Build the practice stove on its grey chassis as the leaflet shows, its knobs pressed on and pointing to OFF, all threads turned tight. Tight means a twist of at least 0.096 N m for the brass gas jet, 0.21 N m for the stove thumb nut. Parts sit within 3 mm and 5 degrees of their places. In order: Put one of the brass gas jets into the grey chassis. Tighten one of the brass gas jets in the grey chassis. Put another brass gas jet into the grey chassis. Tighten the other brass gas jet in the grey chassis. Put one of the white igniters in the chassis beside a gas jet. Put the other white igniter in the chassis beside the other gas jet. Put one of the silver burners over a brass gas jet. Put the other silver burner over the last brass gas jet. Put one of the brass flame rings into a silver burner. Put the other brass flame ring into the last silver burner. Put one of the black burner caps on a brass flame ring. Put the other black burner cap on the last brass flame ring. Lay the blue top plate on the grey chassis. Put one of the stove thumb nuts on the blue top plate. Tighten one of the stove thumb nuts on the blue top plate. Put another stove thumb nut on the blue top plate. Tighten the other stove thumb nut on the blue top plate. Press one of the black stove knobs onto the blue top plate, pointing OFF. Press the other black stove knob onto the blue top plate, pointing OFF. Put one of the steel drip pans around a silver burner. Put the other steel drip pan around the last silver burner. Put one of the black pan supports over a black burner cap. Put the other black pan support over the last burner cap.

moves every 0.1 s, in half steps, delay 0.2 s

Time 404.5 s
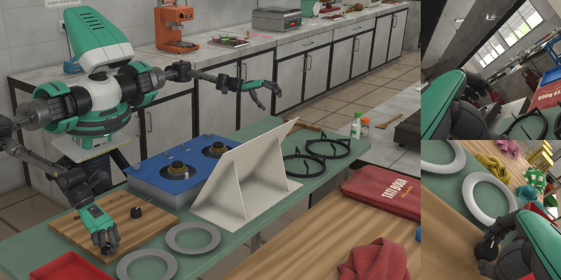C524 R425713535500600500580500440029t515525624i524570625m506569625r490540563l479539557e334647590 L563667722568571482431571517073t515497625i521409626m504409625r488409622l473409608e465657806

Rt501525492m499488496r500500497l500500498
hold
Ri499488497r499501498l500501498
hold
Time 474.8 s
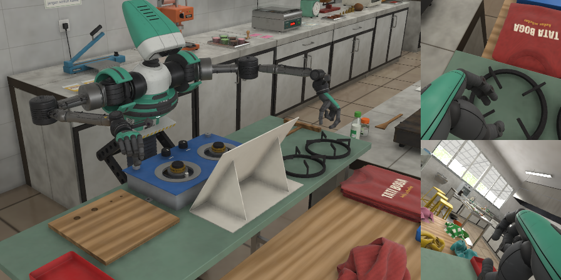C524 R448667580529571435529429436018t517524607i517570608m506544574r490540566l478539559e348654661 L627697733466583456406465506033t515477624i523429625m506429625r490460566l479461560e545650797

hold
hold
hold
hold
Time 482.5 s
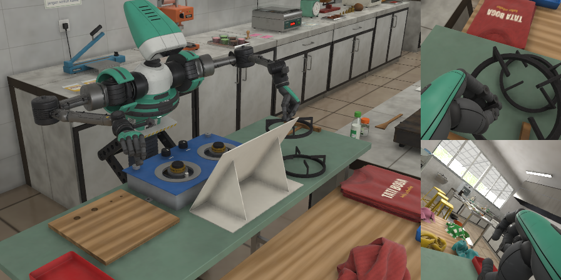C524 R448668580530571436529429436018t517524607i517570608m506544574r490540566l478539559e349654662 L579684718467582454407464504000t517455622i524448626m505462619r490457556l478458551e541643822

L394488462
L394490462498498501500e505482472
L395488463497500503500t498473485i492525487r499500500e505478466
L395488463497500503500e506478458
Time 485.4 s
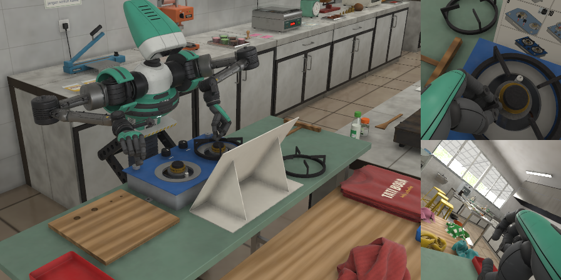C524 R448668580530571436529429436018t517524607i517570608m506544574r490540566l478539559e349654662 L505695691465581452408461500000t516455622i524449626m505462619r490457556l478458551e542636786

L498500501
L498502501
L500500500
L500500500
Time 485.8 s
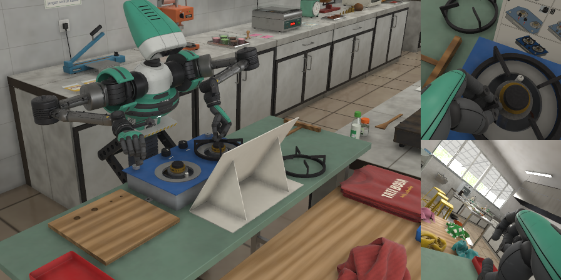C524 R448668580530571436529429436018t517524607i517570608m506544574r490540566l478539559e349654662 L505696691465581452408460500000t516455622i524449626m505462619r490457556l478458551e543637786

L501500502
hold
hold
hold
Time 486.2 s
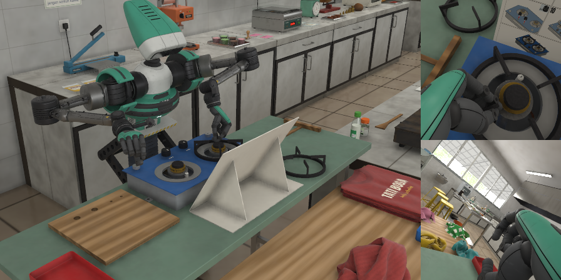C524 R448668580530571436529429436018t517524607i517570608m506544574r490540566l478539559e349654662 L505697691465581452408460500000t516455622i524449626m505462619r490457556l478458551e543637786

L498500501500500500500t497480490i493520490m500502498
Lt498493497i498507497m500501499
L498498501t500501500i500499500m500499500
Lt500501500m500498501
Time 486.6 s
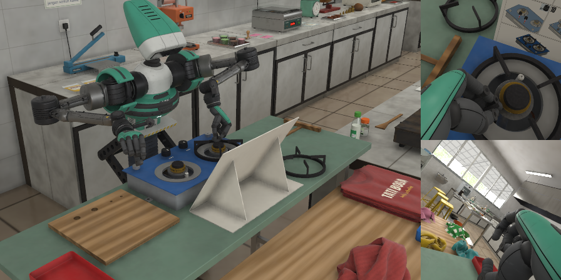C524 R448668580530571436529429436018t517524607i517570608m506544574r490540566l478539559e349654662 L505697691465581453408460500000t516455622i525449626m505463619r490457555l478458551e543637786

Lt499502500i499499500m500497501
Lt499502500i499499499m500497500
Lt499507500i500494499m501492501r500501501l500501501
Lt498515502i499489499m500482504r500502504l500500503
Lt498521502i500484500m501474506r500501503l500501504
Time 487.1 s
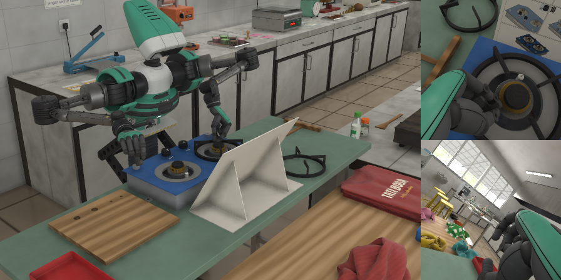C524 R448668580530571436529429436018t517524607i517570608m506544574r490540566l478539559e349654662 L505697691465581453408460500000t517457622i525446626m505461618r490457556l478458551e543637786

L500500500t498519502i499486500m501475505r500501507
Lt499510501i500492500m501484503r500501507l501503504
Lt500503500r500500507l501502503
Lr500499507l501501503
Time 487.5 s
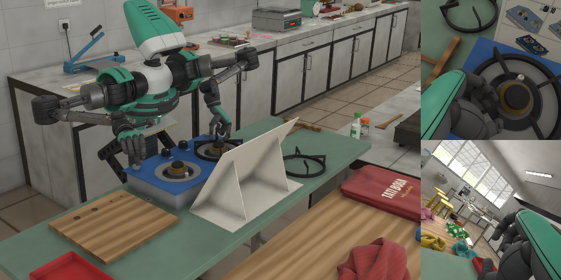C524 R448668580530571436529429436018t517524607i517570608m506544574r490540566l478539559e349654662 L505697691465581452408460500028t515476624i524430625m506435624r490459559l478459555e543637786

Lm500499500r500500506
Lm500499500r500500506
L497506500r500500506
Lr500500506l500500501
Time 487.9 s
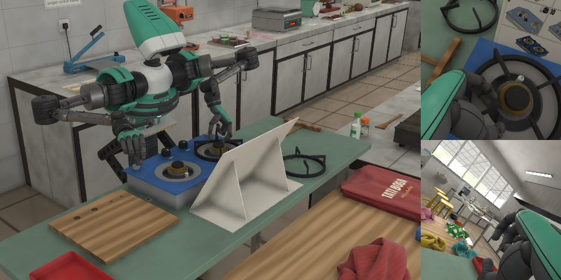C524 R448668581530571436529429436018t517524607i517570608m506544574r490540566l478539559e349654662 L505696691465581453408460500037t515479624i524427625m506428625r490460565l478461559e543637786

L496504498
hold
hold
L497502500r500500502
Lr500499501
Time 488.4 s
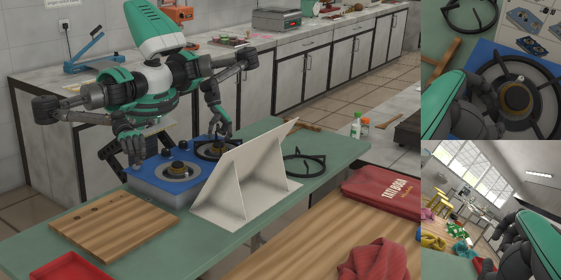C524 R448668581530571436529429436018t517524607i517570608m506544574r490540566l478539559e349654662 L505696691465581453408460500037t515479624i524427625m507427625r490460569l478461560e543637786

L501498502r500500499
L504500502r500501498
L506500500r500501496
L506500500
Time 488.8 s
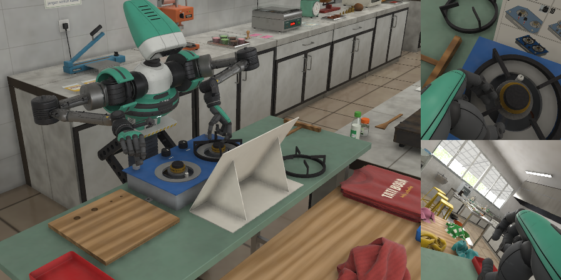C524 R448668580530571436529429436018t517524607i517570608m506544574r490540566l478539559e349654662 L505696691465581452408460501037t515479624i524427625m507427625r490459571l478461560e543637786

L504498499
L503486500r500500499
L500474500
L498468501e497480505
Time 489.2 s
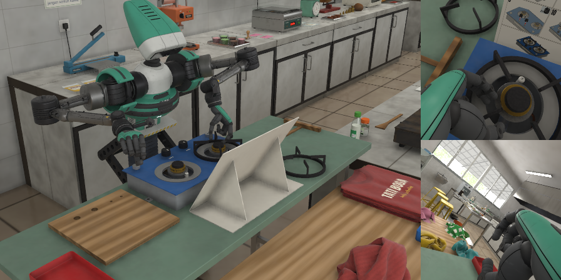C524 R448668580530571436529429436018t517524607i517570608m506544574r490540566l478539559e349654662 L506696691465581452408460500037t515479624i524427625m507427625r490460567l478461560e543637787

L498466501
L498458501
L500450500
L500450500
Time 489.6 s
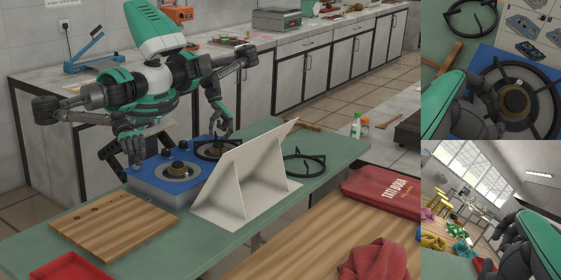C524 R448668580530571436529429436018t517524607i517570608m506544574r490540566l478539559e349654662 L506691691465581452408460500037t515479624i524427625m507427625r490460567l478461560e542634788

L500458500
L500474500
hold
hold
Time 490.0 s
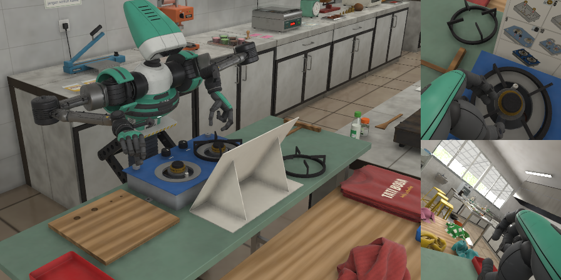C524 R448668580530571436529429436018t517524607i517570608m506544574r490540566l478539559e349654662 L506681691465581452408460500037t515479624i524427625m507427625r490460567l478461560e541631788

hold
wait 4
L480502477509506492500t500495500i500505500m500505500
L461504454518514484500t500490500i500510500m500511500e470472413
L450504438523518480500t500489500i500511500m500511500e457468395
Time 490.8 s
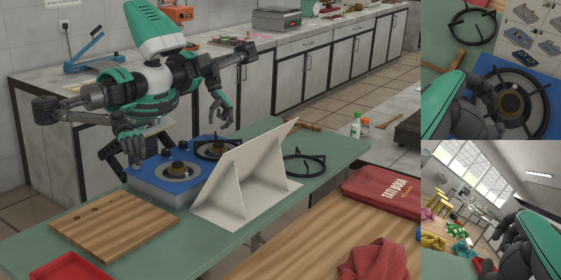C524 R448668580530571436529429436018t517524607i517570608m506544574r490540566l478539559e349654662 L506680691465581452408460500037t515479624i524427625m507427625r490460567l478461560e541630789

L448504436524518479500t500495499i499502499m500502499r500500499l501500499e447472395
L447508438523518478500t500501500i500501500m500502500l501500500e439482395
L447508438522518476500t500499500i500502500e431486401
L450510438522518476500t501493498i499505499m499505498r500499499l500500499e423490408
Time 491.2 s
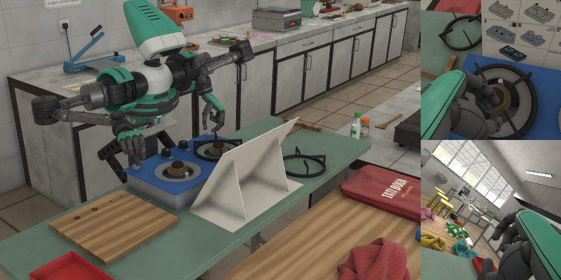C524 R448668580530571436529429436018t517524607i517570608m506544574r490540566l478539559e349654662 L499681682470589466405470505017t515469624i524437625m507438625r490460567l478461560e533625769

L448516439522518476500t500500501i500501500m500501500r500499500l500499500e425512412
L451524442519518476500t500499500i500500501m500501500l500499500e430538415
L456536448518518474500t500490497i500504499m500505498r500500498l500500499e435552424
L470544465514514480500t500499500i500501500m500500501r500501500l500501500e450554445
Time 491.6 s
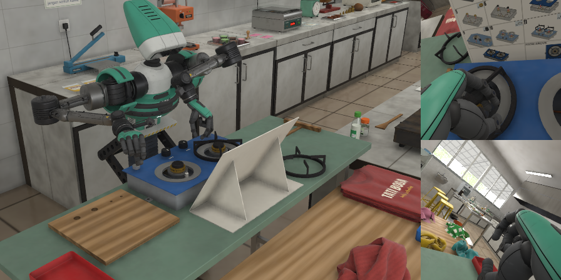C524 R448668580530571436529429436018t517524607i517570608m506544574r490540566l478539559e349654662 L487684668485598488402487516011t516466623i523440624m506440624r490460566l479461559e518624748

L484550482510510487500t500493498i499504499m500503499r500500499l500500499e477550470
L496544495502506493500t499506502i500498501m500497501r500500501l500500501e497548484
L500542503500502497500e505546490
L501524502m500497501e506528498
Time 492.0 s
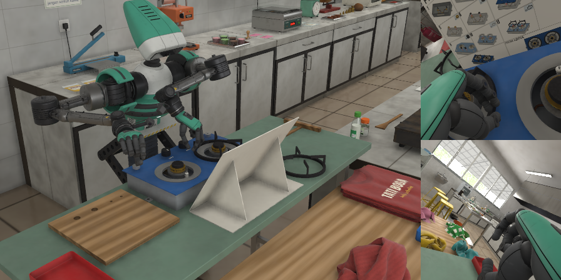C524 R448668580530571436529429436018t517524607i517570608m506544574r490540566l478539559e349654662 L481692661498600500403498524006t515463623i523441625m506442624r490460565l479461559e507635736

Lt500502501
hold
hold
L501508502
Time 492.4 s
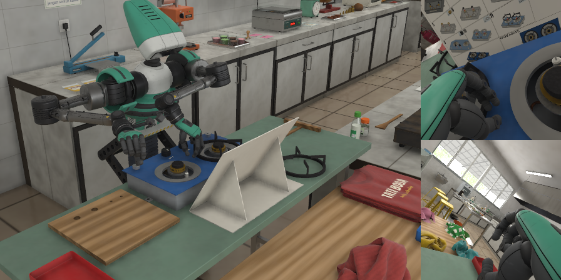C524 R448668580530571436529429436018t517524607i517570608m506544574r490540566l478539559e349654662 L481698661500600500403500526012t515467624i523440625m506440625r490460566l479461559e508641735

L503514500e504520499
L503512500e506522500
L504506502e507518502
L505502503e507510502
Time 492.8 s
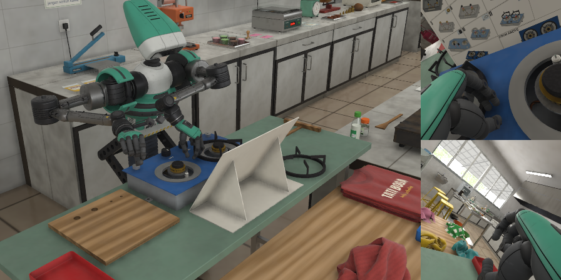C524 R448668580530571436529429436018t517524607i517570608m506544574r490540566l478539559e349654662 L481700661500600500403500526013t515467624i523440625m506439625r490460566l479461560e508643735

L504502505
L504498505
L504498505
hold
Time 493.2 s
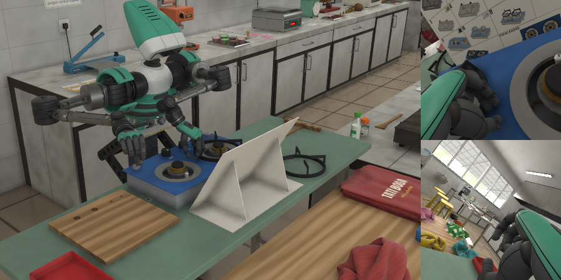C524 R448668580530571436529429436018t517524607i517570608m506544574r490540566l478539559e349654662 L482701661500600500403500526013t515467624i523440625m506439625r490460566l479461560e510645736

L501500502
Lm500499501
hold
hold
L501500502m500498501
L503500503
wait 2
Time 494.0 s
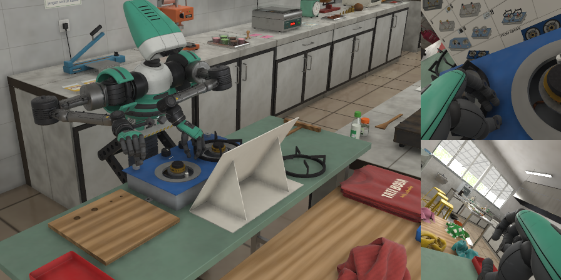C524 R448668580530571436529429436018t517524607i517570608m506544574r490540566l478539559e349654662 L482701661500600500403500526013t515467625i523440625m506440625r490460566l479461560e510645736

hold
L499496498m500498501
L497488497m500497501
L496470498m500498500
L497452500m500501499
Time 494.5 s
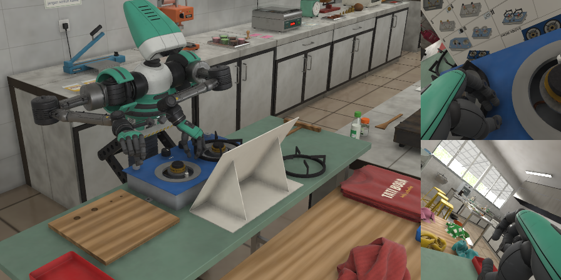C524 R448668580530571436529429436018t517524607i517570608m506544574r490540566l478539559e349654662 L482700662500600500403500526013t515467625i523440625m506439626r490460566l479461560e511645736

L498438501
L500432500e494458505
L500436500e491446508
L498446501e489446509
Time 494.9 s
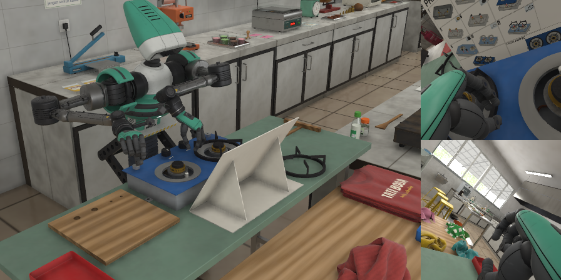C524 R448668580530571436529429436018t517524607i517570608m506544574r490540566l478539559e349654662 L482690661500600500403500526013t515467625i523440625m506439625r490460566l479461560e510641736

L498468501e491468505
hold
hold
hold
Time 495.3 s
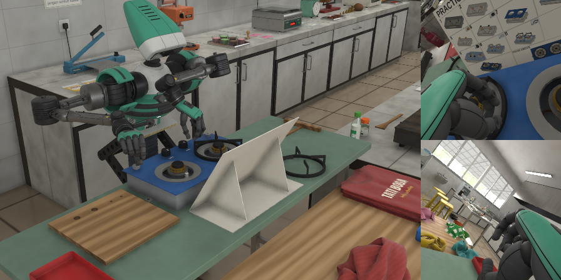C524 R448668580530571436529429436018t517524607i517570608m506544574r490540566l478539559e349654662 L482680661500600500403500526013t515467625i523440625m506439625r490460566l479461560e508632738

L531504500497498503500t500502500i500497500m500498500
L564506498494496508500t500508500i500491500m500492500
L595510500491494511500t500509500i500490500m500491500
L609512504491494511500m500493500
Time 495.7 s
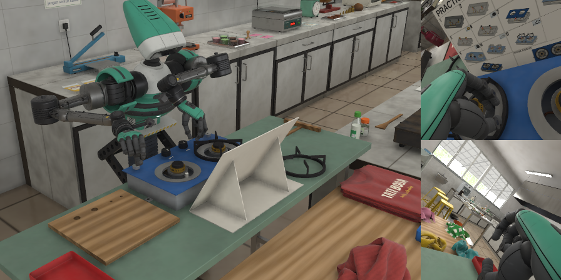C524 R448668580530571436529429436018t517524607i517570608m506544574r490540566l478539559e349654662 L486681661499600499403499525016t515469625i523438625m506438625r490460566l479461560e509632738

L614514507491492511500e563514552
L613514512489492512500e561512559
L612514514489492512500
L613514519489494512500
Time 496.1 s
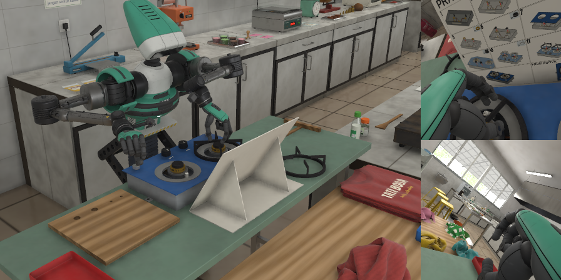C524 R448668580530571436529429436018t517524607i517570608m506544574r490540566l478539559e349654662 L508684661490599492402492521032t515476625i523429625m506429625r490460566l479461560e522635748

L612516523488492510500
L611516528488492510500
L610514533488492510500e537518558
L608514534489492512500e531514561
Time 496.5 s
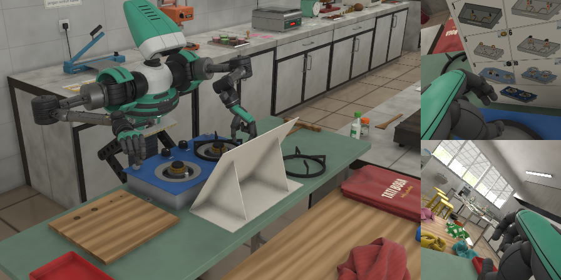C524 R448668580530571436529429436018t517524607i517570608m506544574r490540566l478539559e349654662 L531687665483597483402485516032t515477625i523429625m506429625r490460566l479461560e533640760

L606514538489492512500
L606516544489492509500
L604514548489492509500
L603516549488492510500
